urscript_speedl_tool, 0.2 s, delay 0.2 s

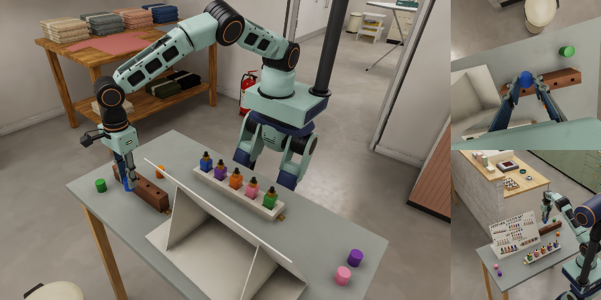R -282 589 668, 0 100 -1, -77 1 64, 31. Base. Camera 701, 1 58 81, 100 -2 0

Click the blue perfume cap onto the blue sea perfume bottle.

speedl(in_tool([-0.228, -0.065, -0.036, 0.00, 0.00, 0.00]), a=5)
rq_move(221)
set_base([0.000, 0.000, 0.00])
